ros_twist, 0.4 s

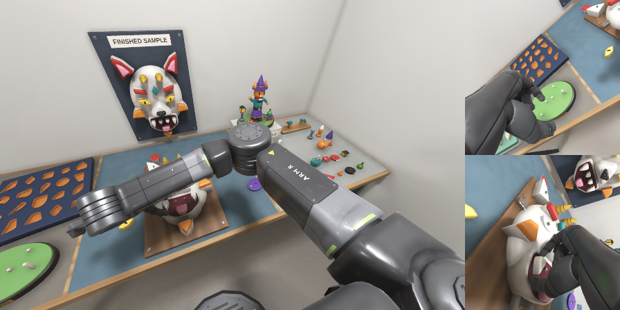R 419 69 81, 0 -38 -92, 100 -3 1, 23, tips 15 21 124, 16 73 125, 6 44 65, -10 41 58, -22 42 52. L 273 419 224, 0 0 -100, -100 0 0, 24, tips 15 -20 124, 15 -74 125, 6 -44 74, -10 -40 66, -21 -39 59. Base. Camera 90 -26 548, 69 -27 -68, -35 -94 2

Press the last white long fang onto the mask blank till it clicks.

right_twist: {linear: {x: 0.004, y: -0.002, z: 0.029}, angular: {x: 0.10, y: -0.01, z: 0.00}}
right_gripper: {position: 0.018}
right_thumb: {thumb_x: 0.000, thumb_y: 0.011, thumb_z: 0.000}
right_index: {index_x: -0.002, index_y: -0.009, index_z: 0.000}
right_middle: {middle_x: 0.000, middle_y: -0.002, middle_z: 0.013}
right_ring: {ring_x: 0.000, ring_y: -0.001, ring_z: 0.014}
right_little: {little_x: 0.002, little_y: -0.005, little_z: 0.012}
left_twist: {linear: {x: 0.000, y: 0.000, z: 0.000}, angular: {x: 0.00, y: 0.00, z: 0.00}}
left_gripper: {position: 0.024}
left_thumb: {thumb_x: 0.000, thumb_y: 0.000, thumb_z: 0.000}
left_index: {index_x: 0.000, index_y: 0.000, index_z: 0.000}
left_middle: {middle_x: 0.000, middle_y: 0.000, middle_z: 0.000}
left_ring: {ring_x: 0.000, ring_y: 0.000, ring_z: 0.000}
left_little: {little_x: 0.000, little_y: 0.000, little_z: 0.000}
cmd_vel: {linear: {x: 0.000, y: 0.000}, angular: {z: 0.000}}
